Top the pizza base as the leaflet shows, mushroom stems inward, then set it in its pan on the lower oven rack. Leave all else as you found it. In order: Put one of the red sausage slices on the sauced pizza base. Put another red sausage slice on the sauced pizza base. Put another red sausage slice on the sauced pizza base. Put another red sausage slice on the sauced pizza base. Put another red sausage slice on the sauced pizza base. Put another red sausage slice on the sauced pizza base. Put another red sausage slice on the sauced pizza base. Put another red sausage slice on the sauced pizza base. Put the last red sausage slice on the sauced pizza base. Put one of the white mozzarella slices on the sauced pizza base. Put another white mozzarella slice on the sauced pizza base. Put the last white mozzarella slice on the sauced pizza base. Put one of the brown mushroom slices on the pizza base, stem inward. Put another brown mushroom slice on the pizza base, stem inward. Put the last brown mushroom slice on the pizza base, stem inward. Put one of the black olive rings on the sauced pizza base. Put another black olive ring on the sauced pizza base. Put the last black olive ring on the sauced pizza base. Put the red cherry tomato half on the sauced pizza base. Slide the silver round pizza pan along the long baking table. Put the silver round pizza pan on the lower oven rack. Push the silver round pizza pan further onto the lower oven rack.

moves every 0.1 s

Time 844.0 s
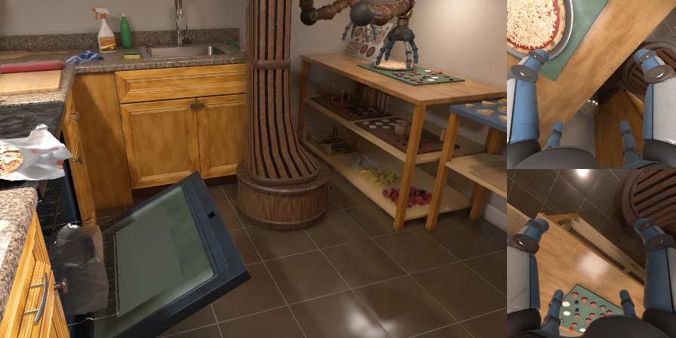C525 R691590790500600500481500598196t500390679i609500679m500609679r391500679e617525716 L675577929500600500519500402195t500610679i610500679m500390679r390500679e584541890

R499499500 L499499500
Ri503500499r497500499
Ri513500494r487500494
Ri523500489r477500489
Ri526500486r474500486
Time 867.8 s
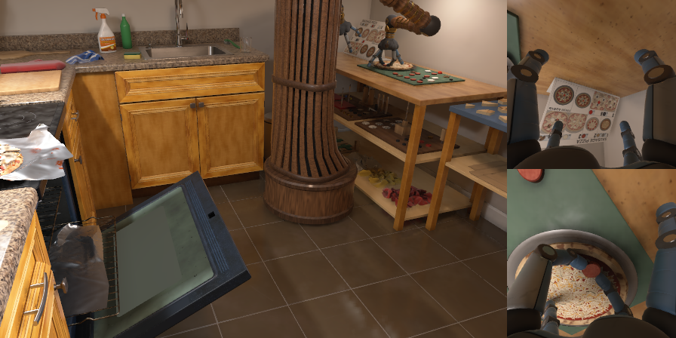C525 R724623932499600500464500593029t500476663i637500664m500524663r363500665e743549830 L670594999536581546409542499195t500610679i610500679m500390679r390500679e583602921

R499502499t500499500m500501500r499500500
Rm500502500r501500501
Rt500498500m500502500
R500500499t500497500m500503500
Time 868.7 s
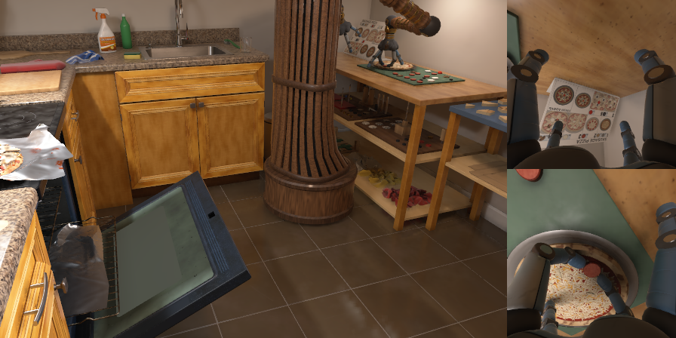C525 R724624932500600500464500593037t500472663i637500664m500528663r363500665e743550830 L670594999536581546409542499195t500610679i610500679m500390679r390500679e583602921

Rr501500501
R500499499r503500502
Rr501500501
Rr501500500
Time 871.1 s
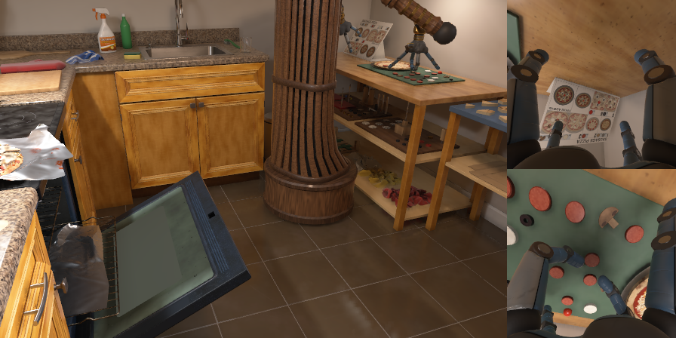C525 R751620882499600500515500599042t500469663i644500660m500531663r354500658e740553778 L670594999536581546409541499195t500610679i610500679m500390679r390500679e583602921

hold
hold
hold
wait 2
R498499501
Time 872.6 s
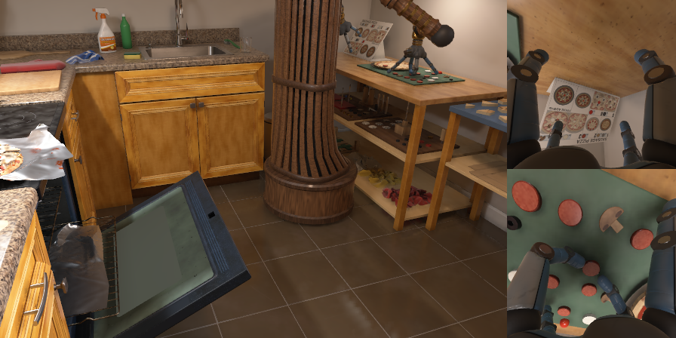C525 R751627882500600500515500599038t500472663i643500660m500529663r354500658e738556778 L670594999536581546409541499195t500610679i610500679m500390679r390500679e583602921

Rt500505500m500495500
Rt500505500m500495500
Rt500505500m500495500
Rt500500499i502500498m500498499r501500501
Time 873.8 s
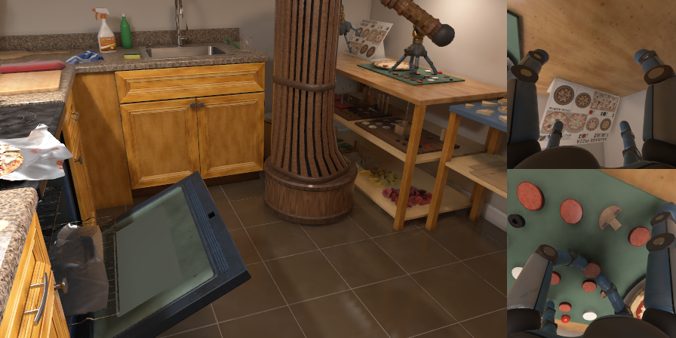C525 R751623883500600500515500599028t500477663i637500665m500525663r363500665e739555779 L670594999536581546409541499195t500610679i610500679m500390679r390500679e583602921

R503466520e516483522
R505468532
R507475542
R508483547
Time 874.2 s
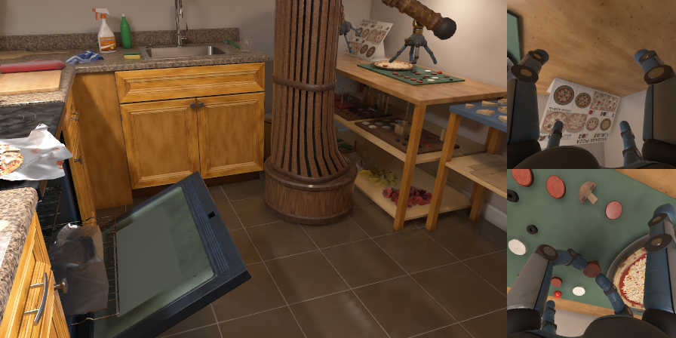C525 R755611898500600500515500599028t500477663i635500667m500525663r364500665e746549792 L670594999536581546409541499195t500610679i610500679m500390679r390500679e583602921

R508489548
R509494549e506487550
R509498549e503487550
R509505548e499491549
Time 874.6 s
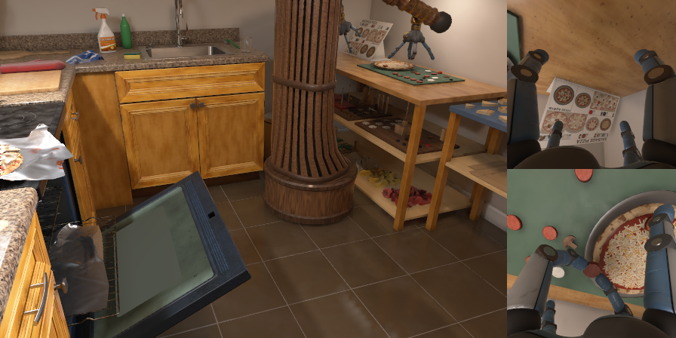C525 R759609920499600499515501599028t500477663i635500667m500525663r364500665e749543814 L670594999536581546409541499195t500610679i610500679m500390679r390500679e583602921

R509511546e495494548
R507516539e492498541
R505520530e491501532
R503522517
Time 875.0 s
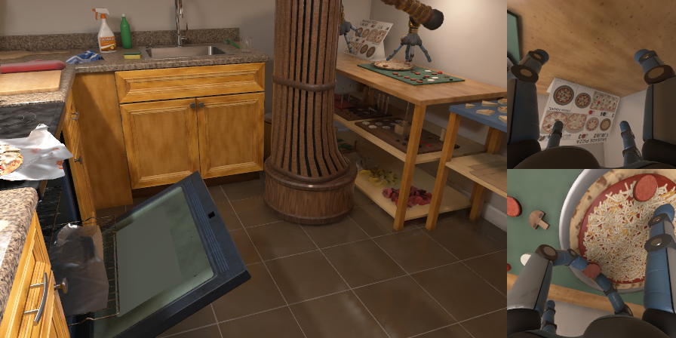C525 R763617936499600499515501599028t500477663i635500667m500525663r364500665e746541832 L670594999536581546409541499195t500610679i610500679m500390679r390500679e583602921

R502520508
R501515502
R500509499t500501499i505500496
R500505498t500501500i502500499m500499500
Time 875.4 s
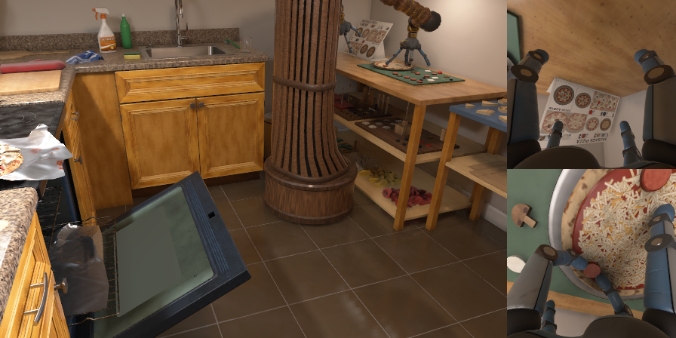C525 R763623937500600500515500599029t500476663i635500667m500525663r364500665e744544835 L670594999536581546409542499195t500610679i610500679m500390679r390500679e583602921

R499502499t500499500i501500500m500501500
Rt500499500m500502500
Rt500498500i499500501m500502500
Rt500497500m500503500
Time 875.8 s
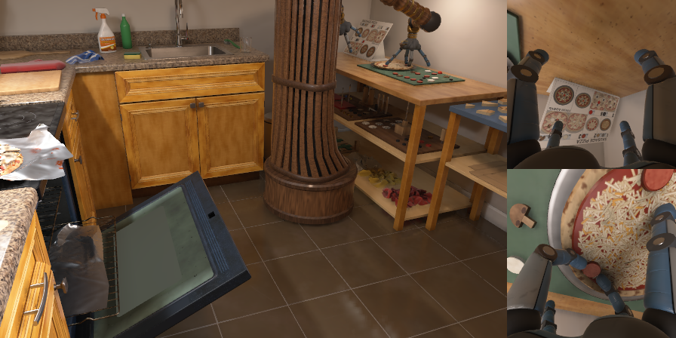C525 R763623937500600500515500599032t500475663i636500666m500527664r364500665e744544835 L670594999536581546409542499195t500610679i610500679m500390679r390500679e583602921

R500500499t500497500i499500501
Ri498500502
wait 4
Ri496500503
hold
Ri498500502
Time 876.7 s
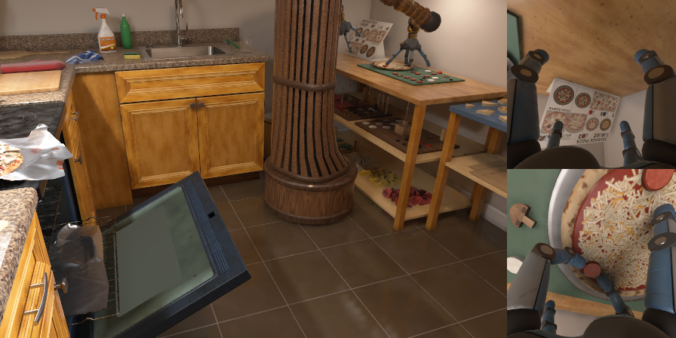C525 R763624937500600500515500599037t500472663i635500667m500529664r364500665e744544835 L670594999536581546409542499195t500610679i610500679m500390679r390500679e583602921

Ri497500502
Ri497500501
R500496499i499500500
R500488499i501500499
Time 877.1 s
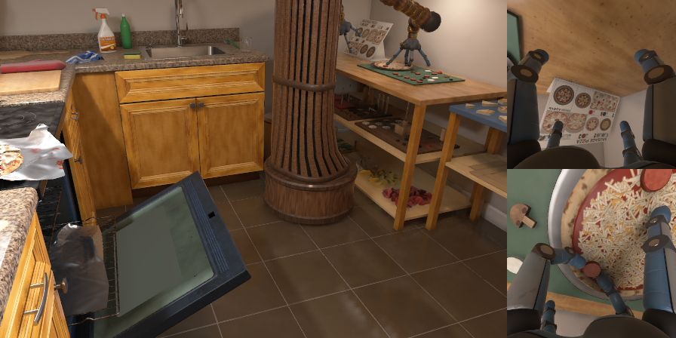C525 R763623937499600500515500599037t500472663i631500670m500529664r364500665e744544835 L670594999536581546409542499195t500610679i610500679m500390679r390500679e583602921

R496480493t500497500i502500498m500503500r496500497
R488473484500502500500i511500492m500502499r493500495e508494484
R480474473500503500500i510500493r493500494e508498474
R474482466500504500500i515500488r495500496e504506468
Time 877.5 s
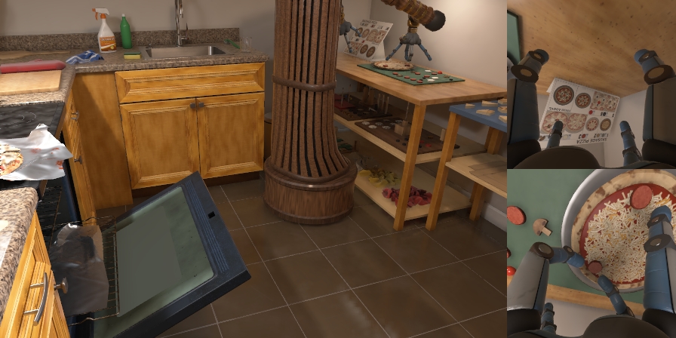C525 R759613931500600501517499598041t500470663i635500667m500530663r358500661e747543826 L670594999536581546409542499195t500610679i610500679m500390679r390500679e583602921

R472491462499504501500i509500492r497500497e500512466
R471496461499504501500i508500493r497500498e498514467
R471500461499504501500i505500496e496515467
R471502460499503501500i503500497e494515467
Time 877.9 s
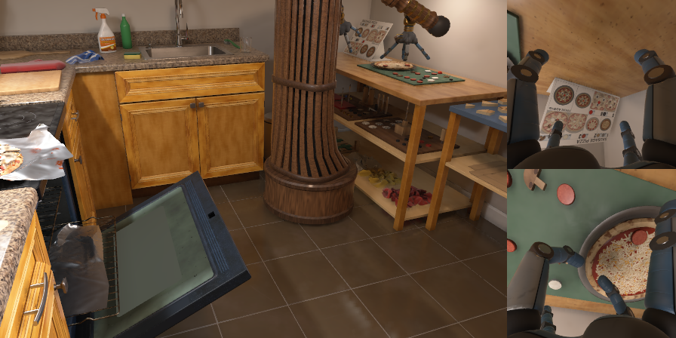C525 R746611914501600501524499597042t500469663i642500661m500530663r353500657e746549809 L670594999536581546409542499195t500610679i610500679m500390679r390500679e583602921

R470505460499503501500i504500496e492515468
R470507461499504501500
R472509464499504501500
R477510469499503501500
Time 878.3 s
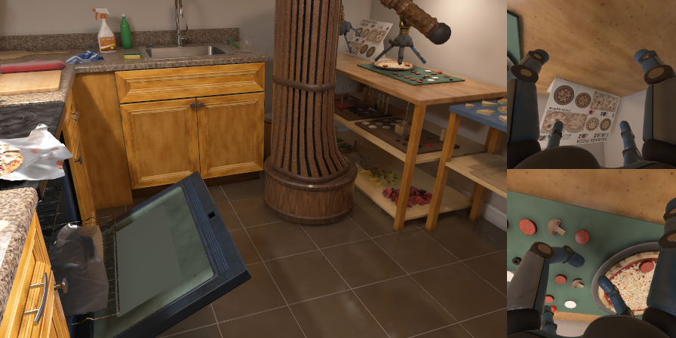C525 R734614898501600501529498596042t500469663i646500658m500530663r354500657e741556794 L670594999536581546409542499195t500610679i610500679m500390679r390500679e583602921

R481511476498503501500
R487512483
R491511490499501501500
R496506496
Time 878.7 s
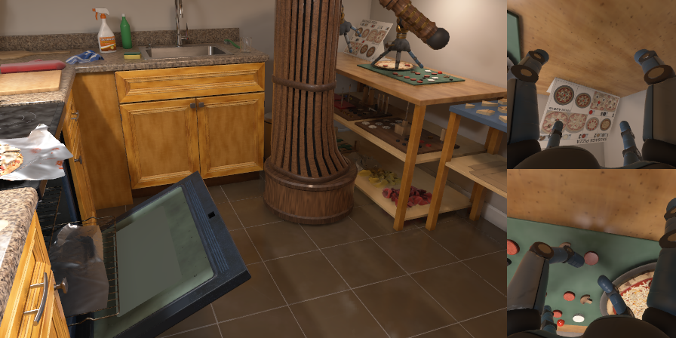C525 R728619890500600500532500595042t500469663i646500657m500530663r354500657e737561787 L670594999536581546409542499195t500610679i610500679m500390679r390500679e583602921

R498503499
hold
hold
hold
hold
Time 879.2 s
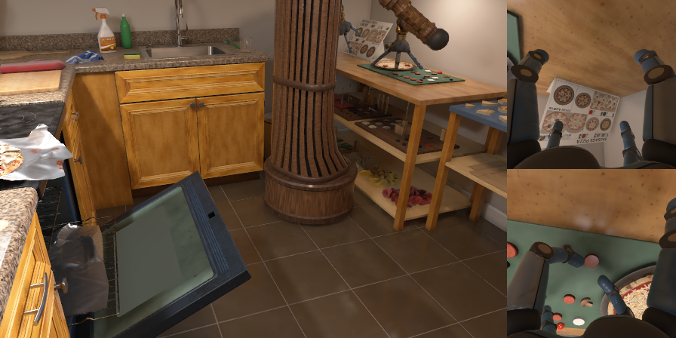C525 R727620890500600500532500595042t500469663i646500657m500530663r354500657e737561786 L670594999536581546409541499195t500610679i610500679m500390679r390500679e583602921

R499507499e500499500
R499515499
R500517499
R499514499t500504499m500497500
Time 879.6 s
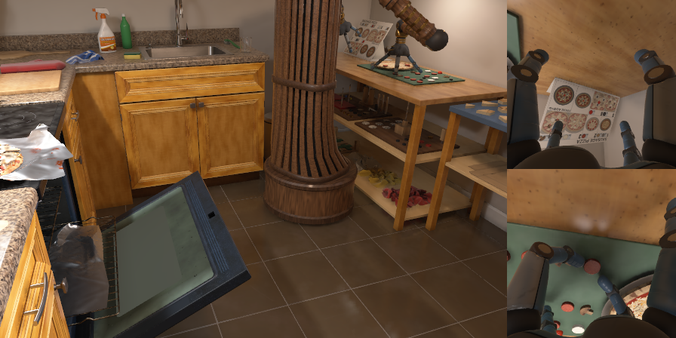C525 R728626889499600500532500595041t500470663i646500657m500530663r354500657e736562786 L670594999536581546409541499195t500610679i610500679m500390679r390500679e583602921

R499508500t500506499m500495500
R499504500m500495500
R499502500t500504500m500495500
Rt500504500m500495500
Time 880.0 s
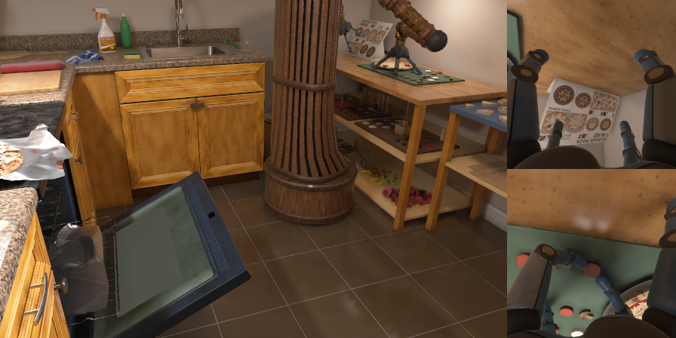C525 R727628889500600500532500595029t500476663i646500657m500525663r354500657e735563786 L670594999536581546409541499195t500610679i610500679m500390679r390500679e583602921

Rt500499500m500499499
Rt500500499i497500503m500499498r502500502
Ri494500505r504500503
Rt500502499i493500506m500498499r504500503
R499499499t500502500i494500505r503500502
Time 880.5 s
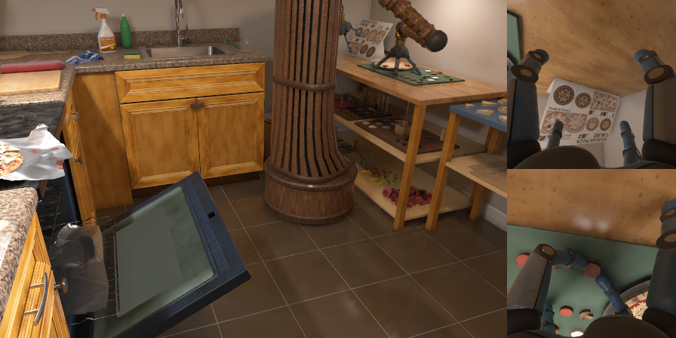C525 R727628889500600500532500595030t500476662i641500662m500525662r358500661e735563786 L670594999536581546409541499195t500610679i610500679m500390679r390500679e583602921

Rr505500504
R499498500
R499493500i498500501
R499485501
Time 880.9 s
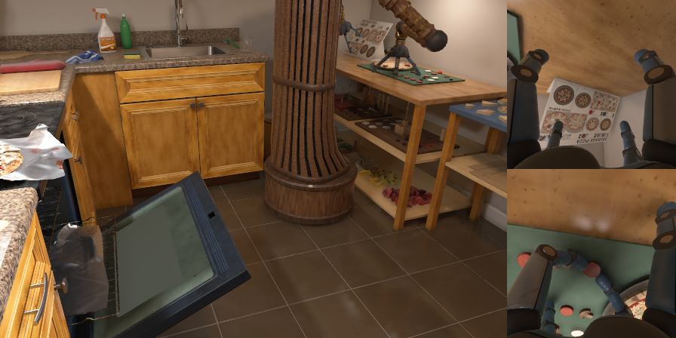C525 R727627889500600500532500595028t500477663i637500665m500524662r362500664e735563786 L670594999536581546409541499195t500610679i610500679m500390679r390500679e583602921

R498474509m500498499
R497465520e521478526
R494468534e527469540
R492476544e518477549
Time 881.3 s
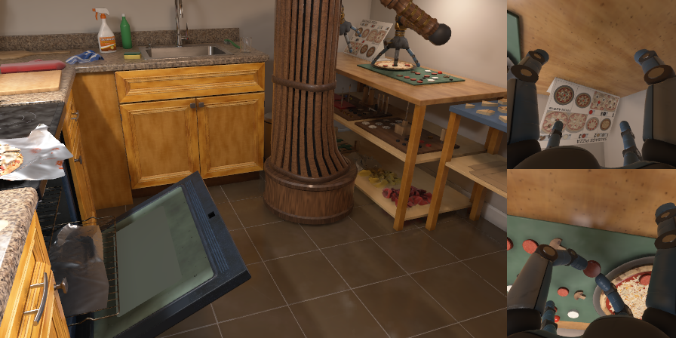C525 R727614898500600500532500595028t500476663i636500665m500524662r363500665e743555796 L670594999536581546409541499195t500610679i610500679m500390679r390500679e583603921

R491484548e507488553
R491489549e502492552
R491494550e499493551
R491499550e495493550
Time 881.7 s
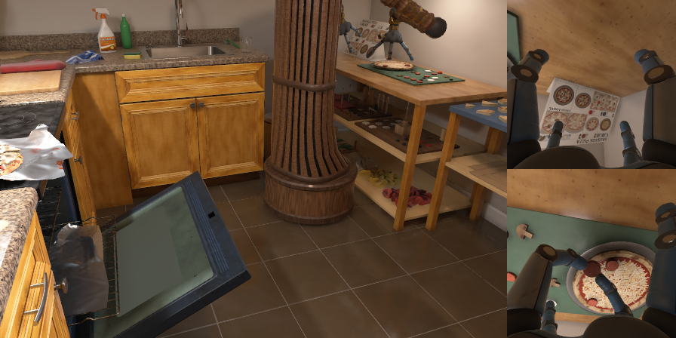C525 R723609920499600499532501595028t500476663i636500665m500524662r363500665e745550819 L670594999536581546409541499195t500610679i610500679m500390679r390500679e583603921

R492505550e492495548
R492510548e489497545
R493516540e487500537
R495520531e487502528
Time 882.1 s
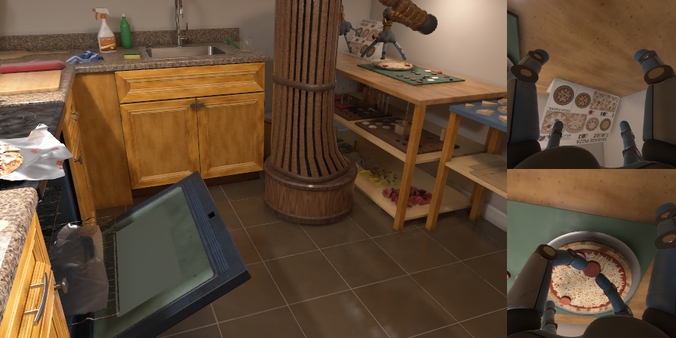C525 R720613941499600499532502595028t500476663i636500665m500524662r363500665e740548839 L670594999536581546409541499195t500610679i610500679m500390679r390500679e583602921

R497522519e490506516
R499521508e493508507
R500515502
R501509499m500499500
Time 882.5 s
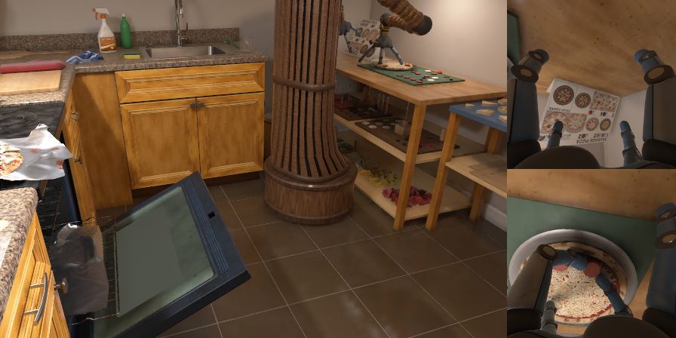C525 R720622947499600499532501595028t500476663i636500665m500524662r363500665e737550844 L670594999536581546409542499195t500610679i610500679m500390679r390500679e583603921

R500505498
R499502499t500499500m500501500
R499501499t500498500
Rt500497500m500502499
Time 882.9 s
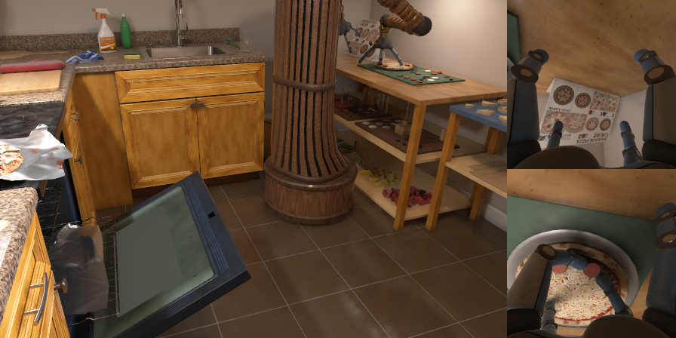C525 R720624947500600500532500595030t500476662i636500665m500525663r363500665e737551844 L670594999536581546409542499195t500610679i610500679m500390679r390500679e583603921

Rt500497500m500503499
Rm500503500
Rm500501500
hold
R500498499
R500492499
